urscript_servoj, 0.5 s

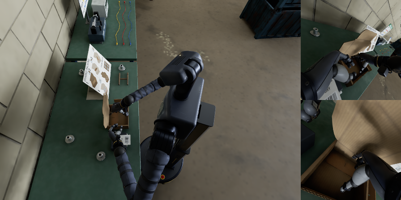R joints 20 24 -56 102 7 -63 39, 461 -38 63, 0 0 -100, 93 36 0, 71, tips 15 -12 123, 15 105 124, 6 43 75, -10 40 66, -21 39 60. L joints 0 56 -46 117 53 -9 66, 381 92 170, -5 -92 -39, -99 -2 16, 20, tips 15 -29 124, 24 -64 125, 7 -64 125, -10 -40 66, -21 -39 60. Torso joints 924. Base. Camera 98 477 1284, 10 -51 -85, -95 -30 7
servoj([0.3528, 0.4108, -0.9825, 1.7748, 0.1257, -1.1071, 0.6882]) # right
rq_move(65) # right
set_thumb([0.015, -0.012, 0.123]) # right
set_index([0.015, 0.105, 0.124]) # right
set_middle([0.006, 0.043, 0.075]) # right
set_ring([-0.010, 0.040, 0.066]) # right
set_little([-0.021, 0.039, 0.060]) # right
servoj([0.0045, 0.9790, -0.7955, 2.0473, 0.9301, -0.1588, 1.1579]) # left
rq_move(203) # left
set_thumb([0.015, -0.029, 0.124]) # left
set_index([0.024, -0.064, 0.125]) # left
set_middle([0.007, -0.064, 0.125]) # left
set_ring([-0.010, -0.040, 0.066]) # left
set_little([-0.021, -0.039, 0.060]) # left
set_torso([0.924])
set_base([0.000, 0.000, 0.0000])

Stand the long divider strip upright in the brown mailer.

servoj([0.3440, 0.4066, -0.9842, 1.7503, 0.1146, -1.0783, 0.6914]) # right
set_middle([0.006, 0.043, 0.074]) # right
set_ring([-0.010, 0.041, 0.066]) # right
servoj([-0.0117, 1.0101, -0.8034, 2.0405, 0.9781, -0.1026, 1.1812]) # left
set_base([0.000, 0.000, -0.0001])
